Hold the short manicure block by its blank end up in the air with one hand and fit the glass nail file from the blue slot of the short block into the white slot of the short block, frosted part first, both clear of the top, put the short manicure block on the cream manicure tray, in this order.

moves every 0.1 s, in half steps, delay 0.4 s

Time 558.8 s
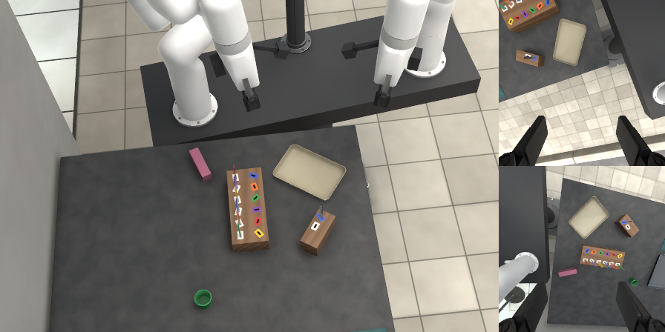C558 R479828505512599494526491404089e405790588 L554835508489599494526509596089e602781610

hold
R504506494502498498500
R510514484504494496500
R519532466510488490500
R531548447516480484500
R537562433520476480500
R543568427520474478500
R543570425520474476500
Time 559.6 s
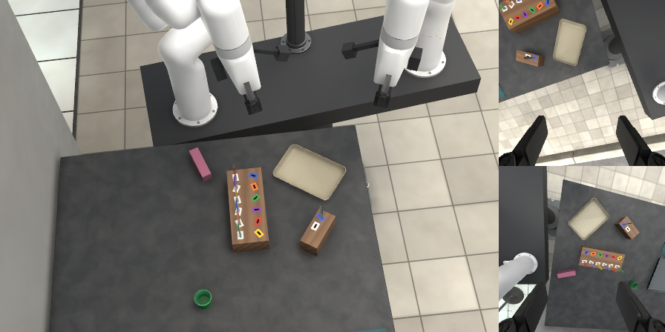C558 R481831502515599497529493405089e406789585 L554835508489599494526509596089e602781610

R543570423522472476475
R543570423522472476500
R543568423520472476500
R543570421522474476500
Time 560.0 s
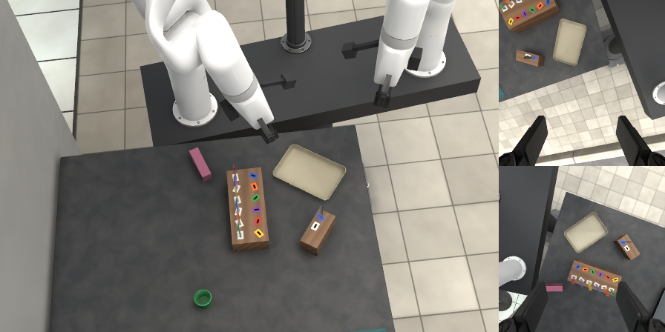C558 R489843489527595515545501411089e416783571 L553835508489599493526509596089e602781610

R543568423522474476500
R543568423522474476500
R541570425522472476500
R539572429522472476500
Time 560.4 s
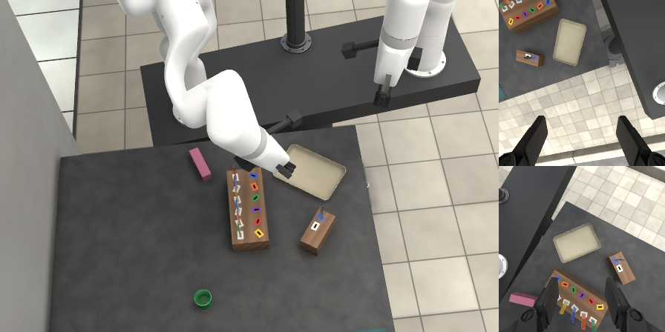C558 R497857474536587534562505421064e441782551 L554835508489599494526509596089e602781610

R535572437522474478500
R529568446520478478500
R525564454520480480500
R519556464516482482500
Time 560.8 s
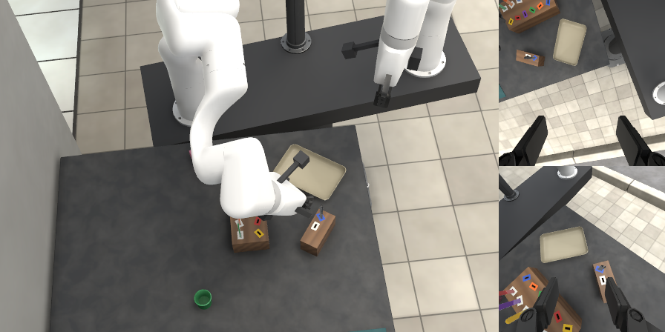C558 R505870459540575553576505435064e462797527 L554835508489599493526509596089e602781610

R514544474512486486500
R510524484508492490500
hold
hold
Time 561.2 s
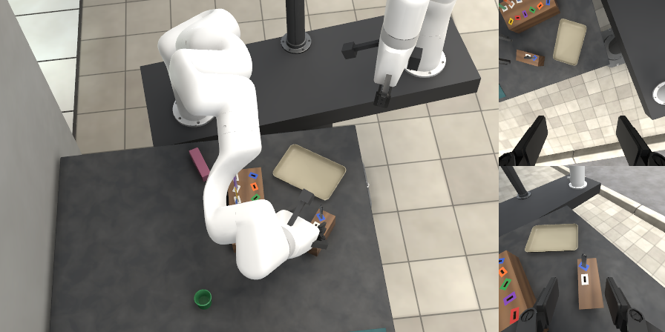C558 R510883450540562567585502448064e464819506 L554835508489599493526509596089e602781610

R500498500
hold
R500504500
R500514500
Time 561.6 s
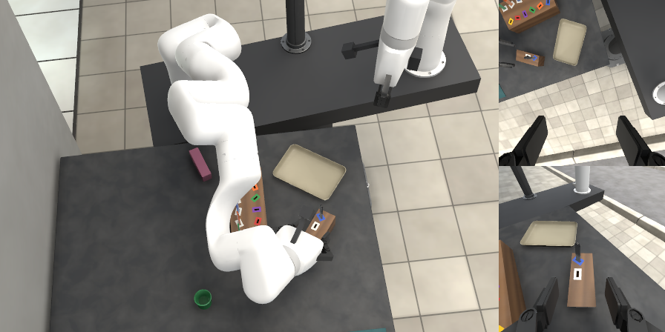C558 R511886448540558571587500451064e461828501 L554835508489599494526509596089e602781610

R500528502
R500548502
R500556502
R500554502500502500500
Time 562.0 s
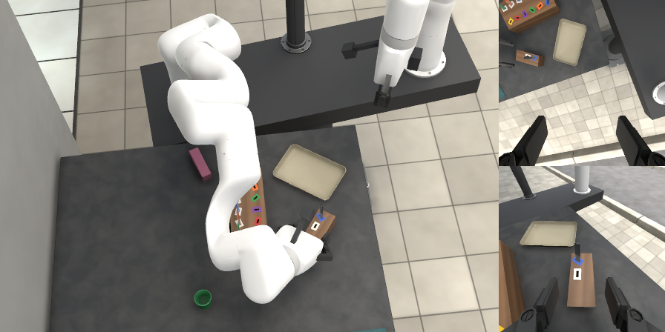C558 R511886448540558571587500451064e462828501 L554835508489599494526509596089e602781610

R500538500
R502518500
hold
hold
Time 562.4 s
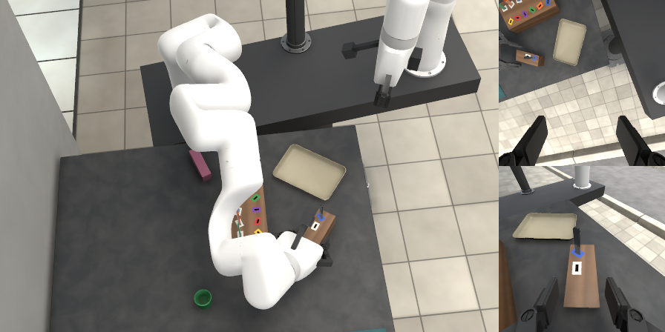C558 R511896448540558571587500451064e462830500 L554835508489599494526509596089e602781610

R498498498500500500460
R498500500500500500460
R500500500500500500460
R502500500500500500460
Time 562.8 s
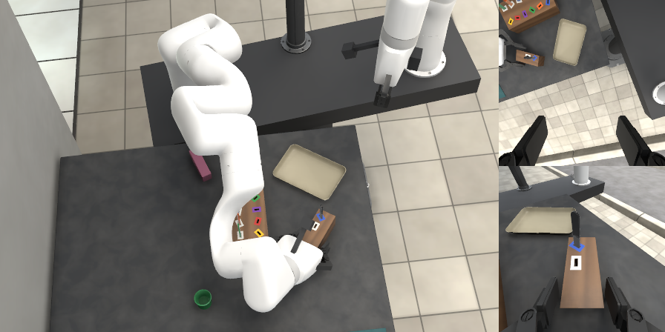C558 R511899448541558571587500450064e463831500 L554835508489599494526509596089e602781610

R502500500500500500490
R498500500500500500490
R498500500500500500490
L498502498500496504500
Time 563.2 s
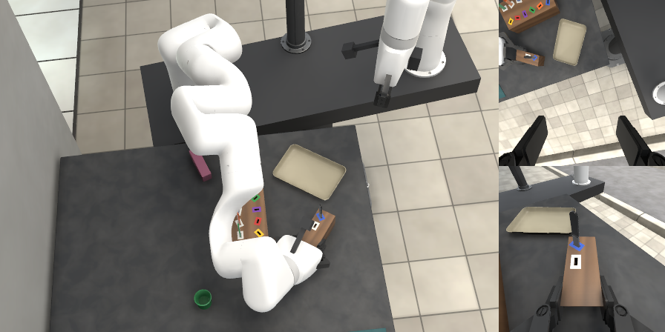C558 R511899448541558571587500450043e463831500 L554835508489599494526509596089e602781610

R500496500 L496506498500492508500
R500484506500504500500e510478514 L492512496498486514500
R502468512500512500500 L488516494498482518500
R504450524498522500500 L486518492498478522500
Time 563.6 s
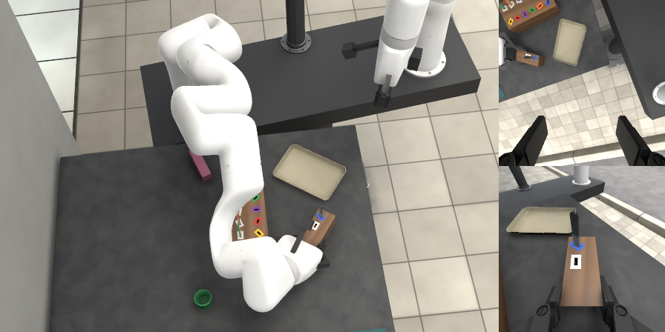C558 R511899448541558571587500450043e463831500 L553835508488599494525509596089e602781610

R501442534498530502500 L486518490498476524460
R501450544500536500500 L484518492496476524460
R503462548500540500500 L484518492496476526460
R501478550500542500500 L484518492496476524460
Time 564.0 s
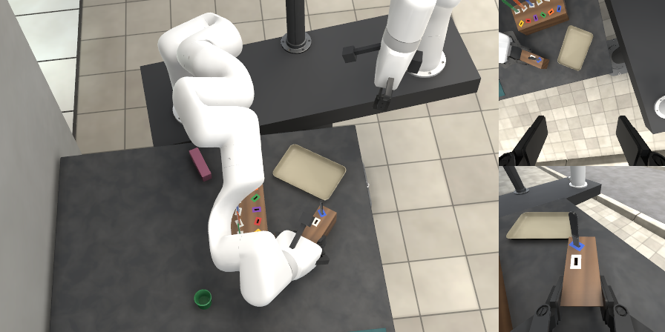C558 R512893450546558567583500444043e465822505 L551837507478597491513512598089e603782612

R501482550500542500500 L486518492496476524471
R501484550500542500500 L482518492496478524500
R501488548500542500500 L484518490496476526500
R503488550500542500500 L484520490498476526500
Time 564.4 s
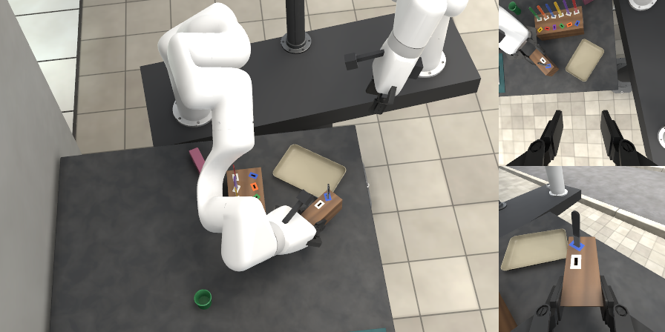C558 R512886459562558553565500424043e463802520 L548841505465592485494514599033e605782616

R501488550500542500500 L484520490496476526500
R499488550500542500500 L482520488496476524500
R501486548500542500500 L482520488496476524500
R501486548500542502500 L478522488498476524500
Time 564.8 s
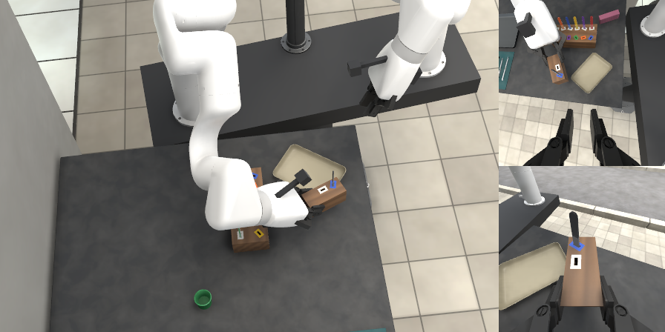C558 R512883469574558533541500409043e455789537 L545844503453585477476513596024e606783618

R501488548500542502500 L480526486498476524500
R501488548500542500500 L476526482496476524500
R501486548500542500500e411502558 L474530480496478524500
R503486548498540500500 L470530479496480520500
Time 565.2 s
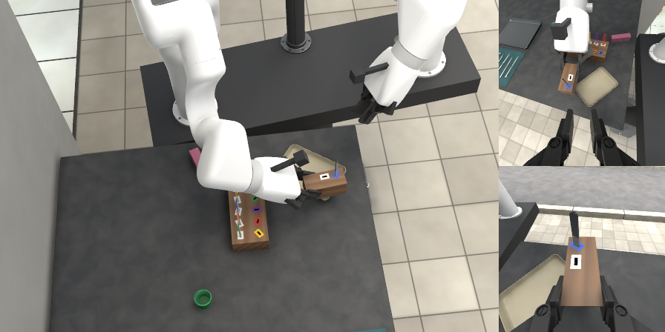C558 R512881478581558511513500401043e440781552 L541849501444576468459509591024e608784618

R501486544498538500500 L472530478498484516500
R501492534500530500500 L478524484498490510500
R500492520500520500500 L488514488498492506500
R502496512500510500500 L490506494
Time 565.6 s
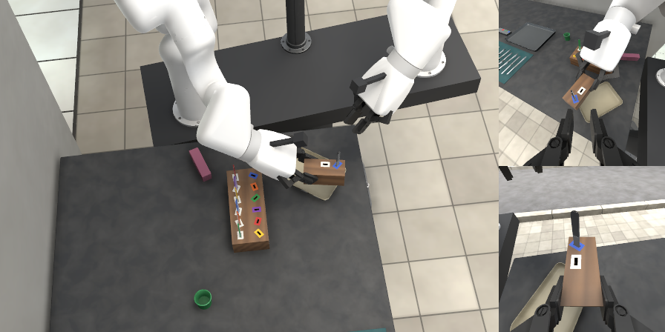C558 R512878487581558488485500401043e423781564 L536854497439567458445503584024e609782613

L494504496
R502498502500502500500 L496502498
hold
hold
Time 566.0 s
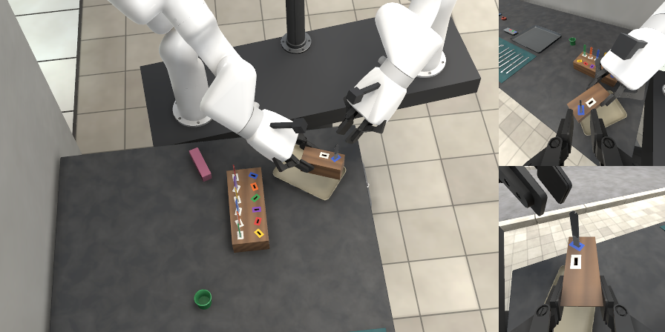C558 R512877493577558475470500405043e417782568 L533857495438563454440500580024e607781607

hold
L500500500
hold
L498504498500500502500
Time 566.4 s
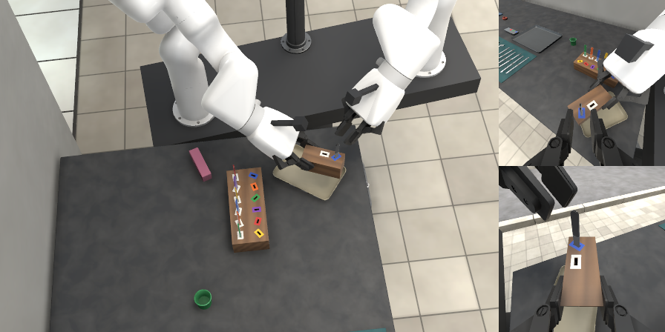C558 R512877493577559475469500405043e417782569 L533858494438563454440500580024e606781606

L494512494
L486520488
L476526482500500502500
L476524482
L482522486
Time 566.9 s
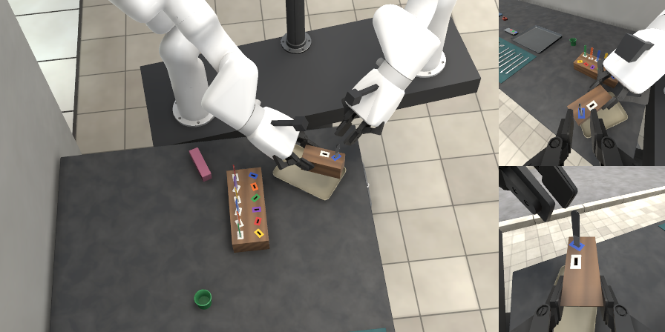C558 R512877493577559475469500405043e417782569 L532859494438563453440500580024e606781605

L490510492
L494508494
hold
hold
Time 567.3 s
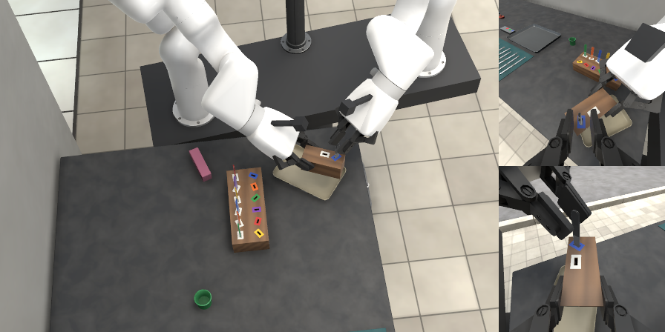C558 R512877493577558475469500405043e417782569 L528863491437562453440499580024e601780599

hold
L500500500500500500476
hold
hold
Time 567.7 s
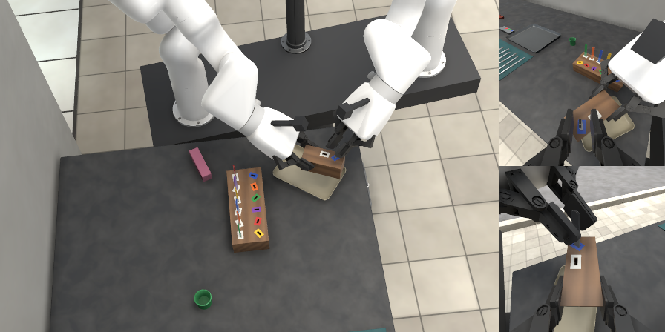C558 R512877493577558475469500405043e417782569 L527864490437562454440499580024e599780598

hold
L500498500
L500494500
L500488500
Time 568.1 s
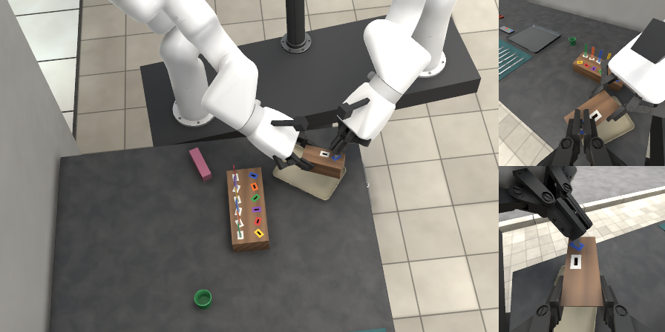C558 R512877493577559475469500405043e417782569 L527864490437562454440499580002e599780598

L500478502
L500470502
L500464500
L500464500
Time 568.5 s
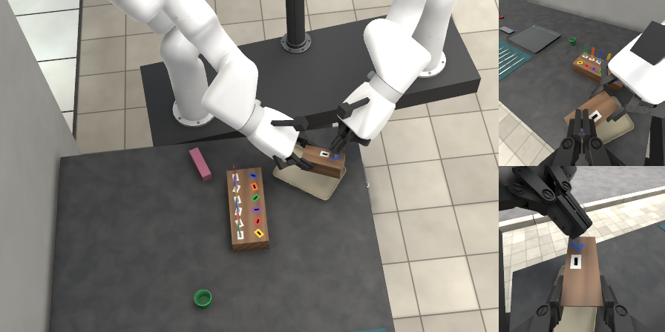C558 R512877493577558475469500405043e417782569 L527863490437562454440499580002e600780598

L502470500
L500476500
R502498498500494500500 L498488500500506500500
R502498496500486500500 L494490502498512500500
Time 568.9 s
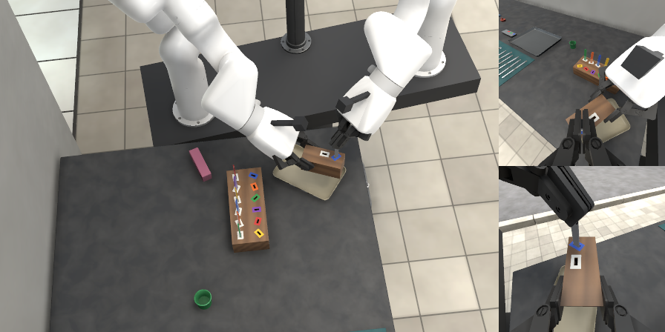C558 R512877493577558475469500405043e417782569 L527857490437562454440499580002e602780601

R502498492500476498500 L490494502498522500500
R502500490500468498500 L484498506500532500500
R502500488500462498500 L482500504500536500500
R500500490500460500500 L482500506500538500500
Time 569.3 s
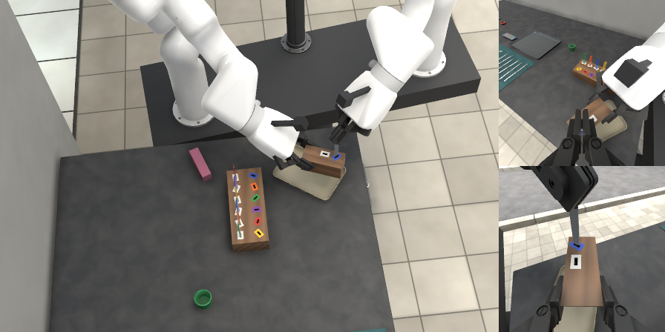C558 R513877493578559478473500404043e417782568 L527854490435562455443500582002e603781603

R500498490500460500500 L482500506500538500500
R500500490500464500500 L484500506500534500500
R500500490500472500500 L488500504500526500500
R498500494502480498500 L492500502500518500500
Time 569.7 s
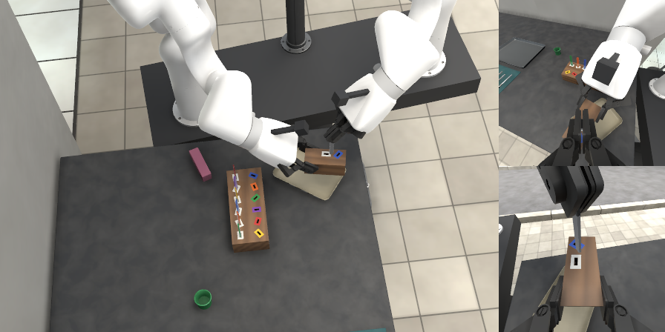C558 R513877491581558497496500400043e422781565 L524853492427562470463501593002e602780600

L496502500
R500500500500496500500 L500508500
hold
L500504500
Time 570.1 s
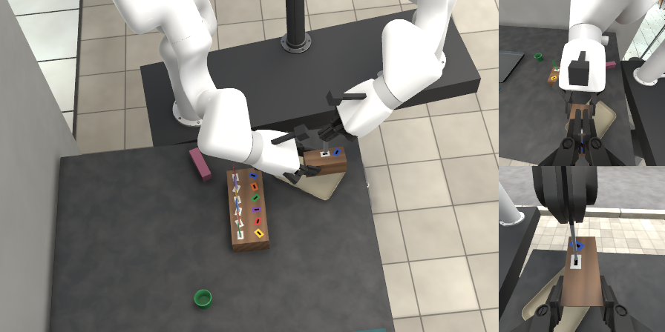C558 R513877489580558513516500401043e429780560 L521853492423562484481501598002e599780596

hold
hold
hold
L498502500500502500500
